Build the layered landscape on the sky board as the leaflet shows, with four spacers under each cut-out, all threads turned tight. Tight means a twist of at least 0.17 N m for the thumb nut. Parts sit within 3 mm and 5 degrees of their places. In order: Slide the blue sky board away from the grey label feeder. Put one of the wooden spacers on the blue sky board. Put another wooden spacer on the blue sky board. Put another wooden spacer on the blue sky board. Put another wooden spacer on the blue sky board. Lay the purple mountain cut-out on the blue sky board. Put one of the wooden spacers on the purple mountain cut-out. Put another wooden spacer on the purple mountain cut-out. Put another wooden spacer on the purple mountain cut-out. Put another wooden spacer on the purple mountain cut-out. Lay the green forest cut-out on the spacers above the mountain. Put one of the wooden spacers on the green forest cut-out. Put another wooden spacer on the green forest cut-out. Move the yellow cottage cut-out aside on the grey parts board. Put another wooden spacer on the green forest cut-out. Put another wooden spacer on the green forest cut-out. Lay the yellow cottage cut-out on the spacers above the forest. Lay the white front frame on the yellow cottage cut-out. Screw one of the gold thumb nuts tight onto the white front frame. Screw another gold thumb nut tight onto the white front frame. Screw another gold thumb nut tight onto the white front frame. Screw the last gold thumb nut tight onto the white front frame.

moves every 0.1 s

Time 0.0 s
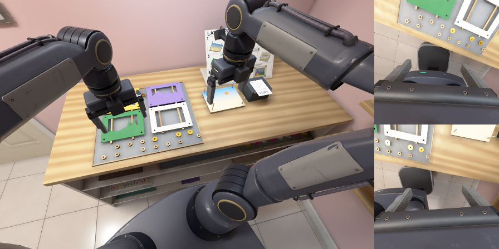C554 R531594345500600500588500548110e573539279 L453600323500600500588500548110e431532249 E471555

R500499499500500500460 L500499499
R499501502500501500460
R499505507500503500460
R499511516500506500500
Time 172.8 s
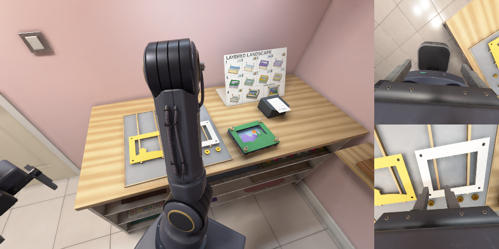C547 R497647379501600500598499520034e494538319 L409603278500600500544500590110e434534204 E436548

R449500502500496501500
R452505502500496501500
R455512502500495501500
R468522501
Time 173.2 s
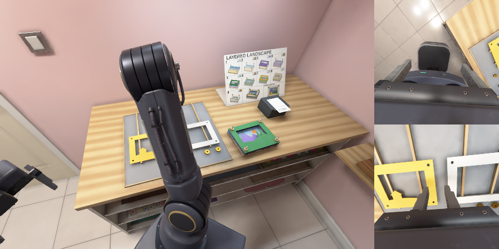C547 R476651381500600500597500526034e483540321 L409603278500600500544500590110e435534204 E436548

R482528500
R492525499
R498516499
R500507499
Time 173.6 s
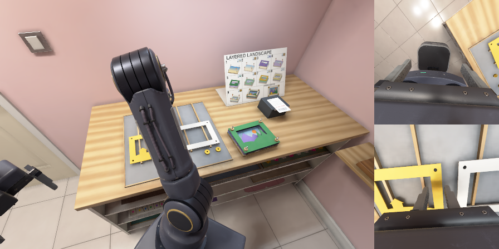C547 R473661381500600500597500526034e476545326 L409603278500600500544500590110e435534204 E436548

hold
hold
hold
R501503499
R501508498
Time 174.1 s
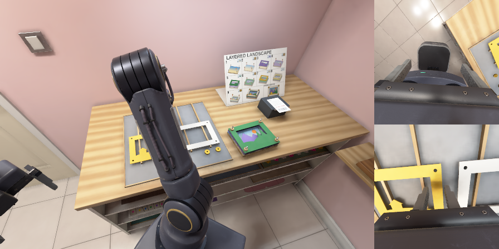C547 R473662381500600500597500526034e475546327 L409603278500600500544500590110e435534204 E436548

R501512498
R501514498
R501513498
R501509498
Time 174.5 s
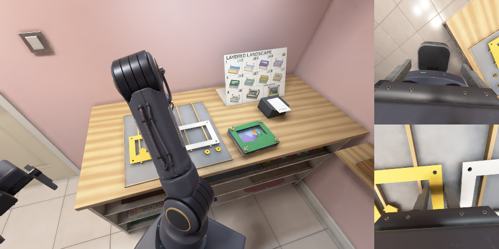C547 R473668380500600500597500526034e474549330 L409603278500600500544500590110e435534204 E436548

R501504499
hold
hold
R500498499501500500466
hold
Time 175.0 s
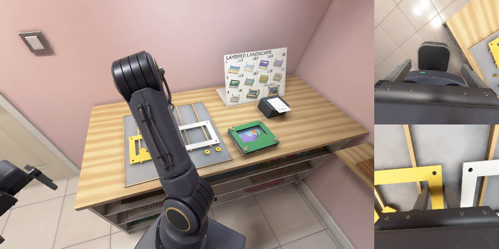C547 R473669380500600500597500526034e473549331 L409603278500600500544500590110e435534204 E436548

hold
hold
hold
hold
R500493499
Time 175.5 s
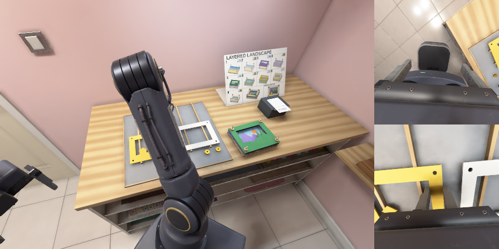C547 R473669380500600500597500526027e473549331 L409603278500600500544500590110e435534204 E436548

R500485499
R501472499e505489484
R503462499e511484480
R517462499
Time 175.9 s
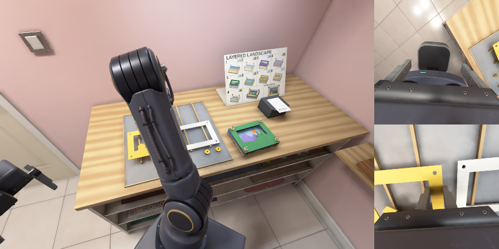C547 R474658381500600501597500526027e477544324 L409603278500600500544500590110e435534204 E436548

R533470499
R544482499499499500500
R550492499
R553498499
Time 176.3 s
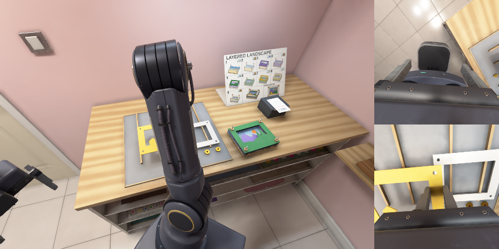C547 R491649381499600500596501527027e490539321 L409603278500600500544500590110e434534204 E436548

R552499500500499499500
R552499499
R552499499
R553499499501499500500
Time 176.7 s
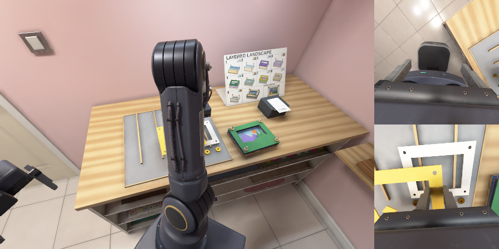C547 R514649381500600500596500528027e497539324 L409603278500600500544500590110e434534204 E436548

R551499500
R552499499
R553499499500499500500
R553498499
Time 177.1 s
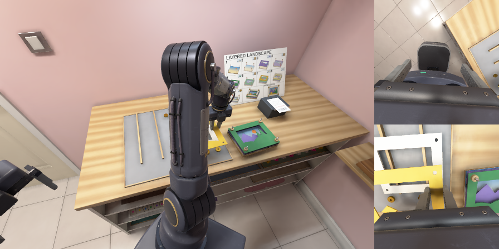C547 R537649381500600500596500529027e501543330 L409603278500600500544500590110e434534204 E436548

R553499499e507516524
R553499499e509519525
R552499499500499499500
R553499499
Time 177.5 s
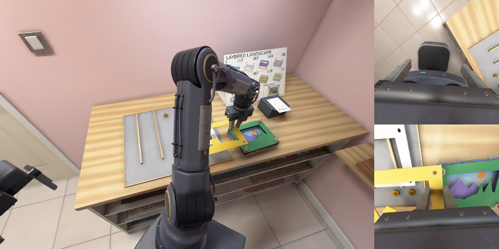C547 R560649381500600500595500530027e506550340 L409603278500600500544500590110e434534204 E436548

R551499500500499500500
R547499499
R544499499
R532499499
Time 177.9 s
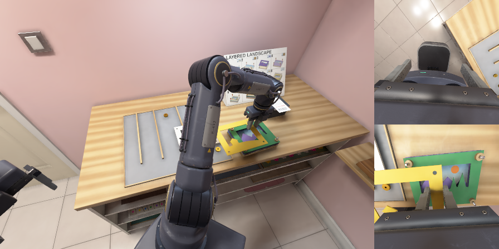C547 R580649381500600500595500531027e516560348 L409602278500600500544500590110e434534204 E436548

R520499499
R509499499
hold
hold
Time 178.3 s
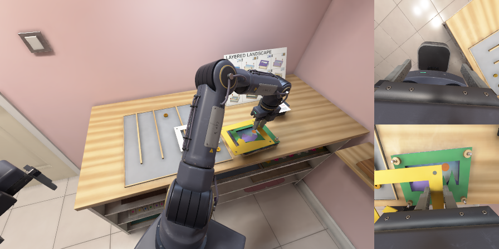C547 R586649381500600500595500531027e520562349 L409602278500600500544500590110e434534204 E436548

R503499502500499500500
R508500505
R515502510
R521502515
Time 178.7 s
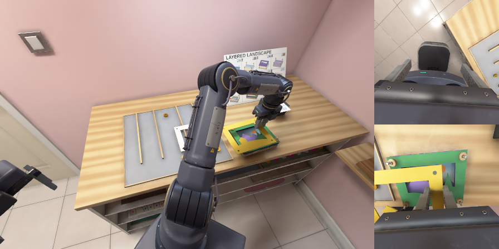C547 R589649383500600500595500532027e523566351 L409602278500600500544500590110e434534204 E436548

R524502516
R524502516
R521504515
R518505512
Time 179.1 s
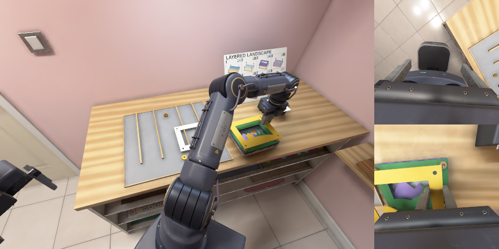C547 R599651391500600499595500532027e532576354 L409602278500600500544500590110e434534204 E436548

R511507507
R505507502
R501504500
hold
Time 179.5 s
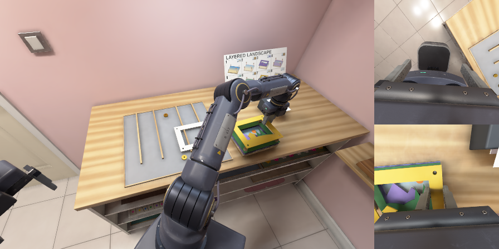C547 R602654393500600500595500532027e536580354 L409602278500600500544500590110e434534204 E436548

hold
hold
R500502499
R500506499500501500500
R500509499
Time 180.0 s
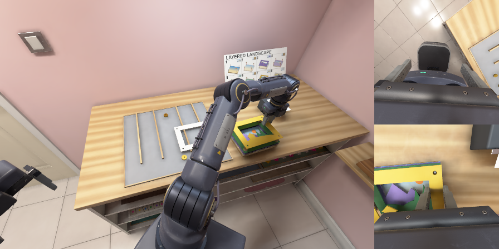C547 R602655393500600500595500531027e536581355 L409602278500600500544500590110e434534204 E436548

R500509499
R500509499
R500508499501500500510e500507504
R500505499501500500507
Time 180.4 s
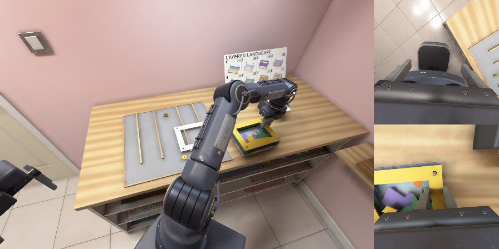C547 R602660393500600500595500531027e535583356 L409602278500600500544500590110e434534204 E436548

R500501498500500500500
hold
R500499499
hold
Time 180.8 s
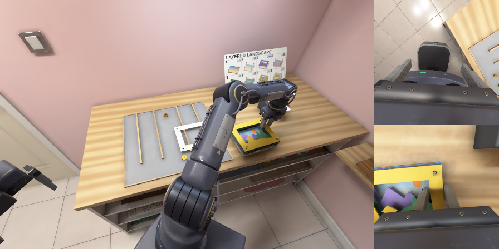C547 R602660393500600500595500531034e535583356 L409602278500600500544500590110e434534204 E436548

hold
hold
R500493499
R499485499
R498473499
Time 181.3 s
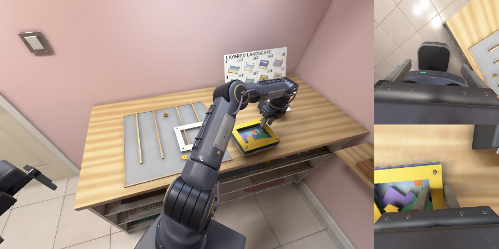C547 R602657393500600500595500531034e535582355 L409602278500600500544500590110e434534204 E436548

R493465500
R475473500
R457487501500501500500
R449495501
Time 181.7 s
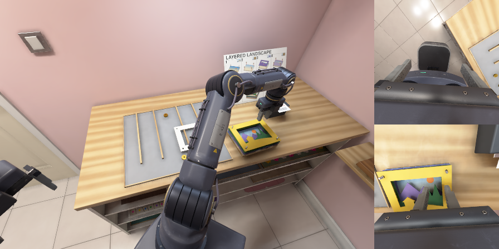C547 R592647394500600501595500530034e526571354 L409602278500600500544500590110e434534204 E436548

R449498501500501500500
R449499501e465479493
R447499502499502501500
R449499501
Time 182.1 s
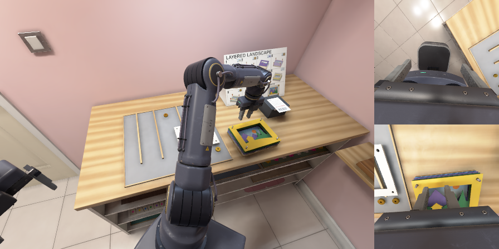C547 R569647395500600501596500529034e510561350 L409602278500600500544500590110e434534204 E436548

R449499501500501500500
R448499501500501500500
R449500501
R452505501500501500500e479491491
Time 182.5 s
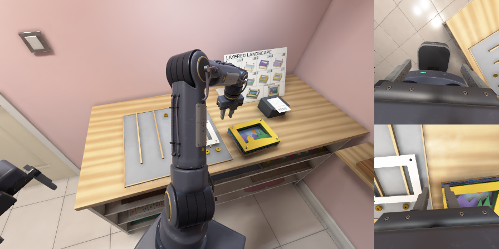C547 R546647396500600500596500527034e500553343 L409602278500600500544500590110e434534204 E436548

R455512501e479496495
R468522501
R482528500
R492524499
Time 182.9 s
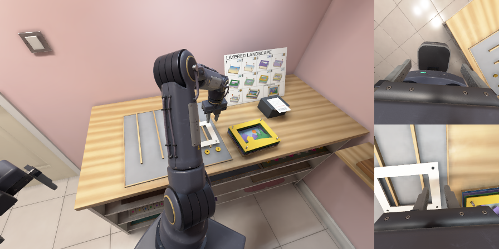C547 R532656397501600500596499526034e493554344 L409603278500600500544500590110e434534204 E436548

R498516499
R500507499
hold
hold
hold
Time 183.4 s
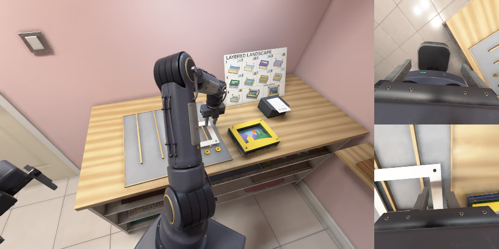C547 R531660397500600500596500526034e493556346 L409603278500600500544500590110e434534204 E436548

hold
R500503498500501501500
R500507498
R501511498
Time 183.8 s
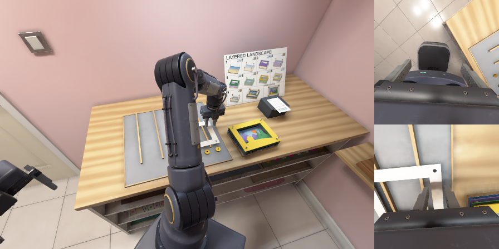C547 R531663397499600500597501526034e493557346 L409603278500600500544500590110e434534204 E436548

R500513497
R500512497
R500508499
R501503499500500500500
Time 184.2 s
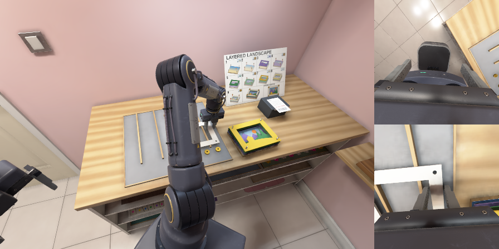C547 R531668396499600500597501526034e493559349 L409603278500600500544500590110e434534204 E436548

hold
R500499499
R500499499500500500466
hold
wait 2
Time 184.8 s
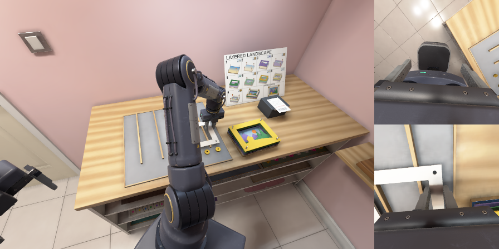C547 R531668396499600500597501526027e493559349 L409603278500600500544500590110e434534204 E436548

hold
hold
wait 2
R500493499
R500485499
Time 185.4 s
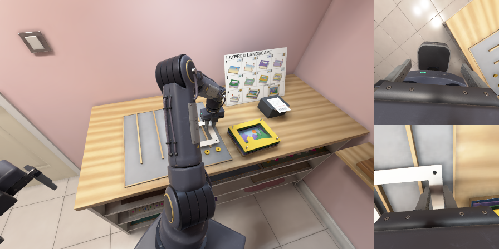C547 R531666396500600500597500526027e493559348 L409603278500600500544500590110e434534204 E436548

R501471499
R504461498
R518463494e507486487
R534472490500499500500e513493493
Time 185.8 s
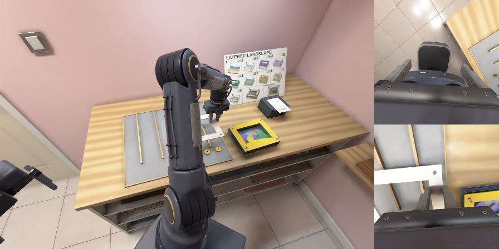C547 R536652395500600500597500526027e495552342 L409603278500600500544500590110e434534204 E436548

R544484487e518500500
R549494485500499500500e520505506
R551498485500498500500e521508510
R552499484e523511511
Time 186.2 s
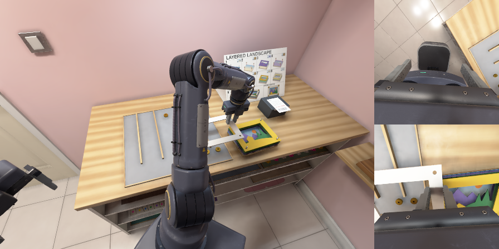C547 R558649389499600500596501528027e503553344 L409603278500600500544500590110e434534204 E436548

R551499485500499500500e523513511
R550499485500499500500
R547499486500498500500
R542499487
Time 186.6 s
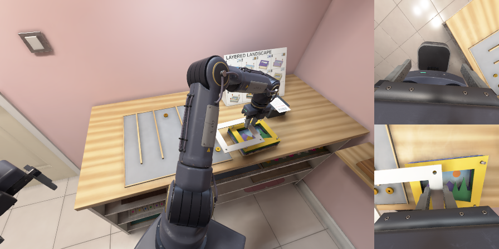C547 R579649383499600499595501530027e514559348 L409603278500600500544500590110e434534204 E436548

R531499490
R517499494
R508499497
hold
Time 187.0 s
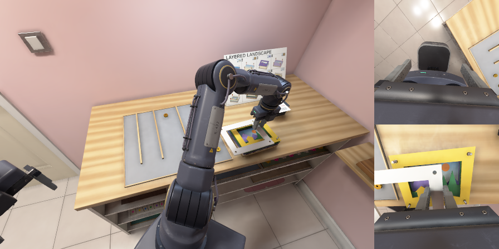C547 R585649381499600500595501530027e520562349 L409603278500600500544500590110e434534204 E436548

hold
hold
R504499501
R509500505
R515501510
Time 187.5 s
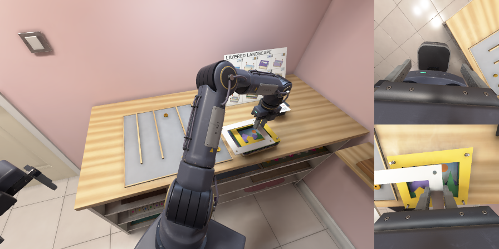C547 R587649382499600499595501530027e521564350 L409603278500600500544500590110e434534204 E436548

R521501514501499500500
R524501516
R524501516
R522503514
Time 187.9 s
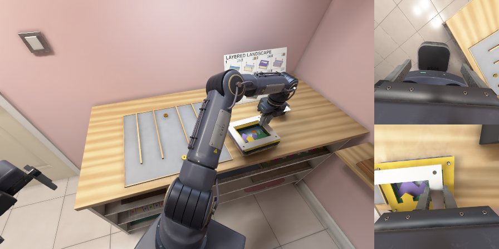C547 R597650389499600500595501531027e530573353 L409602278500600500544500590110e434534204 E436548

R519504512
R511506507
R504507502
R501504500
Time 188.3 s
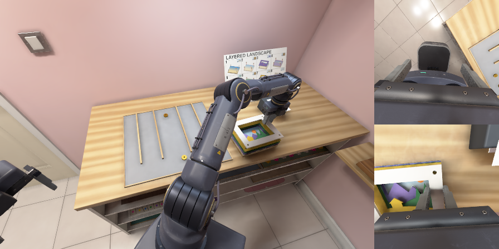C547 R602653392499600500595501531027e535580354 L409602278500600500544500590110e434534204 E436548

hold
hold
hold
R500502499
R500506499500501499500
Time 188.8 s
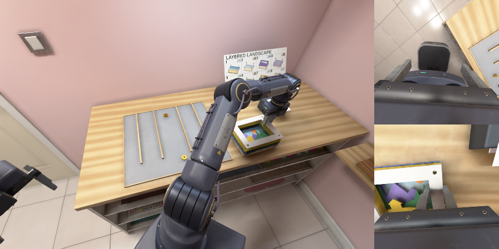C547 R602654393500600500595500531027e536580354 L409602278500600500544500590110e434534204 E436548

R500508499
R499507498
R499508498
R500507499500500500510
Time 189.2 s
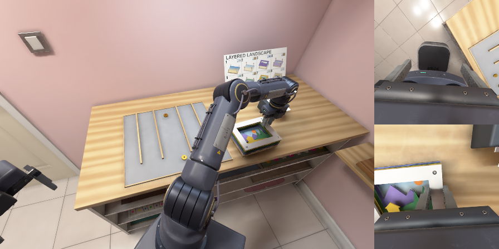C547 R602658392501600500595499530027e535581355 L409602278500600500544500590110e434534204 E436548

R500504500500500500507e500506503
Re500505503
R500500499500500500500
hold
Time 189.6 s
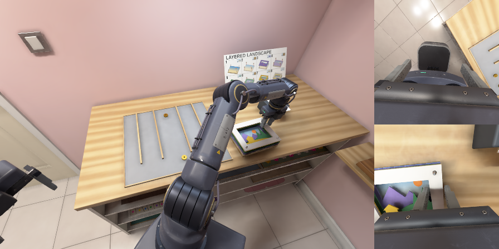C547 R602659393500600500595500530036e535583356 L409603278500600500544500590110e434534204 E436548

hold
hold
hold
R500492499
R499485499
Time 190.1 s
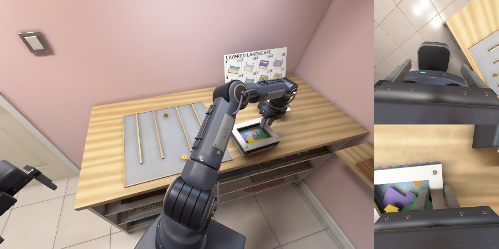C547 R602658393500600500595500530034e535582356 L409602278500600500544500590110e434534204 E436548

R496474497500499500500
R489468494500498500500
R475475486500493500500
R461490480500488500500
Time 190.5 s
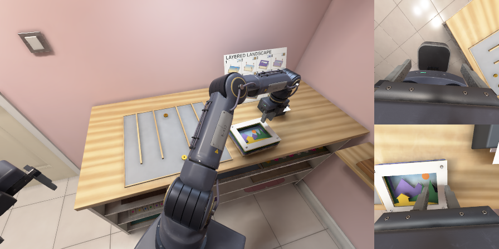C547 R597647390500600500594500535034e529573353 L409602278500600500544500590110e434534204 E436548

R453497476500486500500
R452499475500486500500
R452499475499486500500e470466477
R453499476499487500500
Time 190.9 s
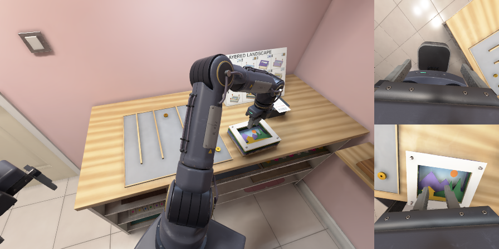C547 R576647380500600500584499554034e514555344 L409603278500600500544500590110e434534204 E436548

R453499476500487500500
R452499475500486500500
R454500476499486500500
R455502477499487501500
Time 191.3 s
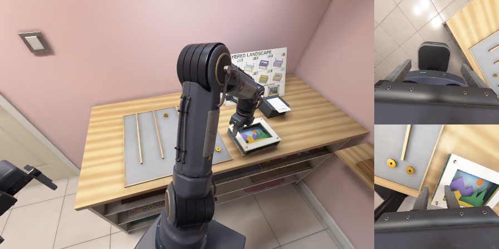C547 R555647370501600500571499570034e509542327 L409603278500600500544500590110e434534204 E436548

R458510479499487501500
R464519481500488500500
R476527487500493500500
R486530492
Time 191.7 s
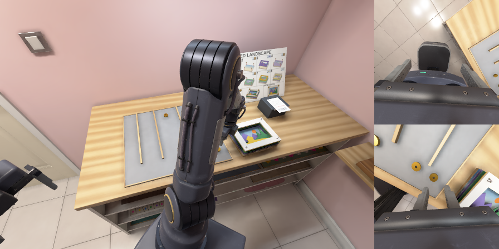C547 R540655363501600500559499581034e510538320 L409603278500600500544500590110e434534205 E436548

R494525496
R498517497
R500508498
hold
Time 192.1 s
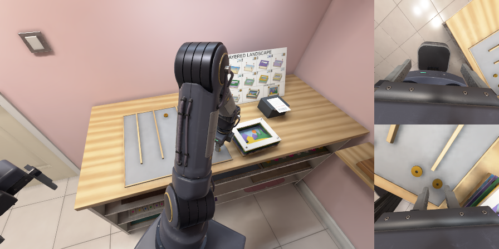C547 R538663362500600500559500581034e507541327 L409603278500600500544500590110e434534204 E436548

hold
hold
R500502501
R499506502
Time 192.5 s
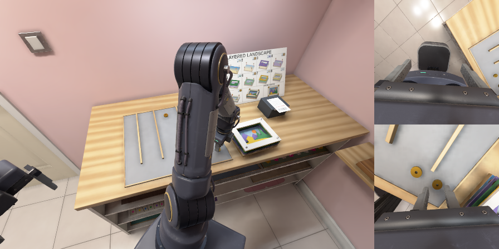C547 R538664362500600500559500581034e507542328 L409603278500600500544500590110e434534204 E436548

R499510502500500501500
R500512501
R500511500
R500508500
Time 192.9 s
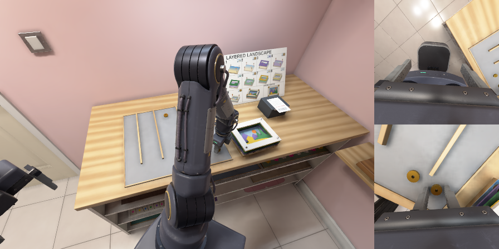C547 R538669363500600500559500581034e507545333 L409603278500600500544500590110e434534204 E436548

R500504499
hold
hold
R501499499500500500466
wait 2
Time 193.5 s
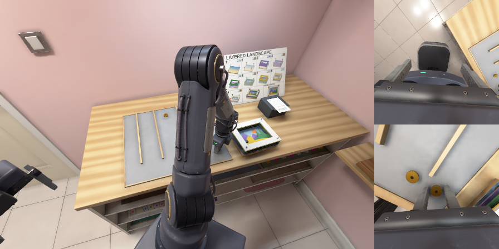C547 R538670363500600500559501581034e507546334 L409603278500600500544500590110e434534204 E436548

R500499499
hold
hold
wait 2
R500493499
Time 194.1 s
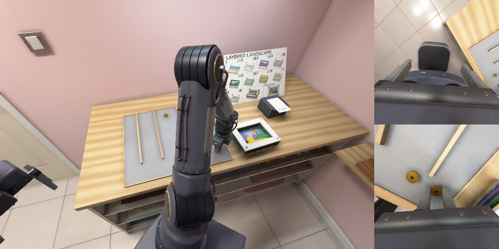C547 R538670363500600500559501581023e507546334 L409603278500600500544500590110e434534204 E436548

R500486499
R500474499
R501464500
R506459506
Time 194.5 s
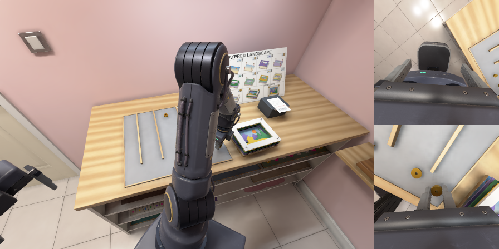C547 R538660363500600500559500581023e508540324 L409603278500600500544500590110e434534204 E436548

R512462513500498500500
R514474517500492500500
R513487517500486500500
R515494520500483500500
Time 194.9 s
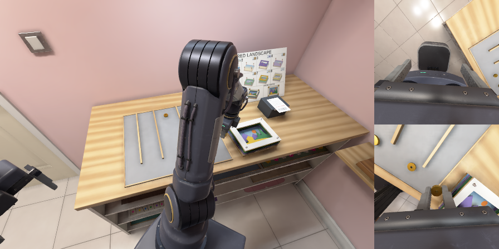C547 R543648370500600500550500587023e509539321 L409603278500600500544500590110e434534204 E436548

R518496522500483500500
R519497525500483500500
R520498527501483500500
R520499526501484500500e500519527
